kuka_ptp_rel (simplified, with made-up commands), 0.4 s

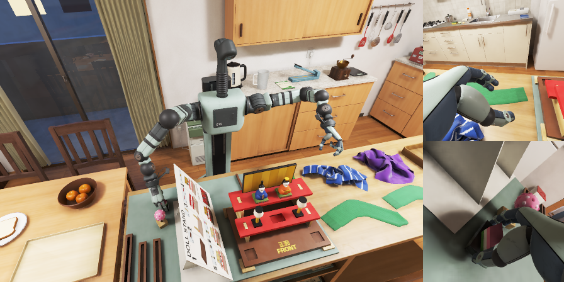R joints 121 15 -47 100 -59 9 -24, 482 -403 36, -1 14 -99, 100 9 0, 54, tips 13 7 105, 20 73 106, 5 73 105, -8 34 51. L joints 154 82 51 107 62 4 -15, 522 400 262, 39 -51 -77, -79 -61 0, 50, tips 13 -8 105, 20 -71 106, 6 -71 106, -8 -34 55. Torso joints 671. Base. Camera 1170 -266 942, -77 13 -62, 19 98 -3

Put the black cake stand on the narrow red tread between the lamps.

R: PTP_REL {A1 2.17, A2 -0.84, A3 -1.23, A4 1.00, A5 -0.46, A6 -1.50, A7 0.32}
R: GRIP(38.8)
R: SET_ring({ring_x 0.0, ring_y 1.0, ring_z -2.2})
L: PTP_REL {A1 -0.04, A2 -0.08, A3 -0.02, A4 -0.02, A5 -0.05, A6 0.00, A7 0.05}
L: GRIP(50.6)
